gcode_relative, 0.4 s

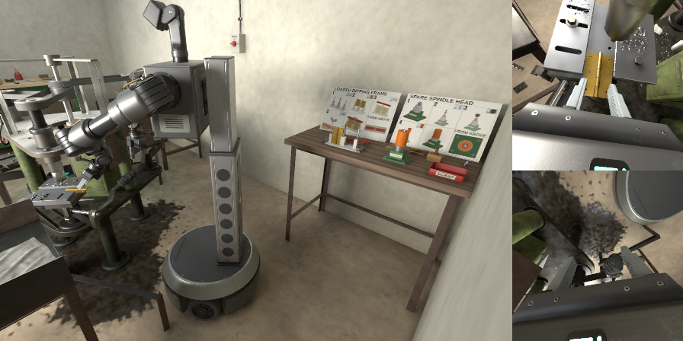R 407 -158 750, 8 11 -99, -86 51 -1, 82. L 620 23 683, 68 8 -73, 11 -99 -1, 39. Base. Camera -316 1129 1330, 5 -90 -44, -100 -5 0

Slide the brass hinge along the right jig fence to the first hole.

T1 G91 G1 X9.6 Y61.0 Z-31.6 A0.2 B0.1 C0.0 S81.6
T2 G91 G1 X10.9 Y11.2 Z2.5 A0.0 B1.7 C-13.1 S0.4
